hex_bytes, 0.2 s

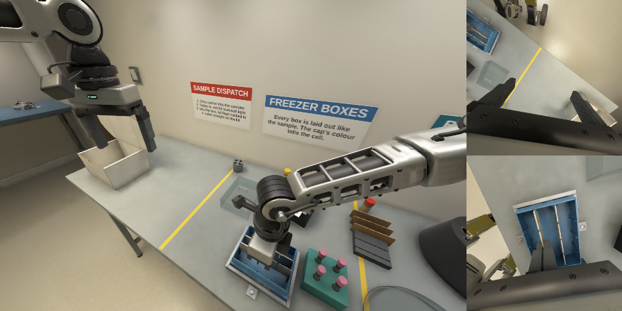R 75 417 184, 1 100 -1, 50 0 87, 1. L -240 169 305, 0 100 0, -99 0 12, 110. Base. Camera 481, 0 55 84, 100 0 0

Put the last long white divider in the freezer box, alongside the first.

8007FF837800800800FFC800800800800800800000800800800
